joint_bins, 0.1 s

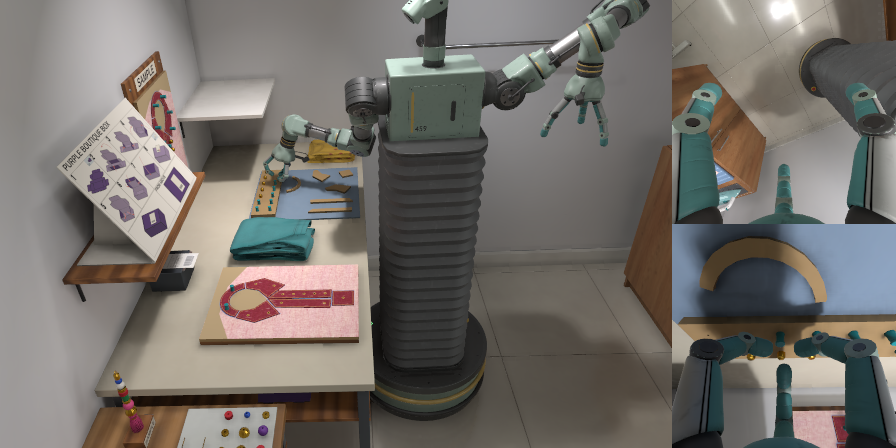R joints -42 -5 112 92 78 -97 -47, -322 -554 58, 0 -37 -93, 85 -49 19, 26, tips 0 -22 133, 18 10 132, -18 11 132. L joints -4 127 25 125 -80 99 -79, 307 331 481, 0 0 -100, 0 -100 0, 142, tips 0 82 147, 71 -41 147, -71 -41 147. Torso joints 480. Base. Camera 1600 -279 1073, -84 -2 -55, 1 100 -5

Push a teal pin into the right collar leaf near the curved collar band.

128 128 128 128 128 129 128 47 128 128 128 128 128 128 128 128 128 128 128 128 128 128 128 128 255 128 128 128 128 128 128 128 128 128 128 128 128 128
